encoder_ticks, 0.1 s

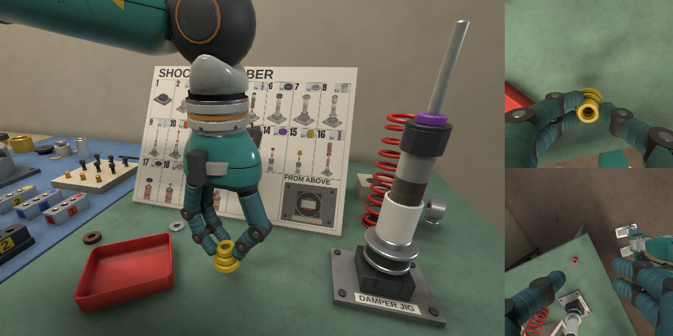R joints 108 99 -75 129 -65 93 70, 323 -300 307, -1 0 -100, -97 25 0, 46, tips 0 -32 145, 12 31 146, -12 31 147. L joints 81 57 -80 117 -100 78 -21, 391 147 69, 0 -1 -100, -15 -99 1, 15, tips 0 18 145, 12 -13 147, -12 -15 147. Torso joints 472. Base. Head 22 25. Camera 193 34 276, 84 34 -42, 37 -93 0
3275,3173,1194,3517,1313,3104,2839,46,0,-32,145,12,31,146,-12,31,147,2974,2702,1143,3376,907,2931,1807,15,0,18,145,12,-13,147,-12,-15,147,472,0,0,2048,2296,2329

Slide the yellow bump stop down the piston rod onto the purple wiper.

3273,3171,1193,3516,1312,3103,2838,47,0,-33,145,12,31,146,-12,32,147,3033,2712,1172,3407,978,2975,1880,0,0,7,141,12,-5,143,-12,-5,144,472,0,0,2048,2295,2329
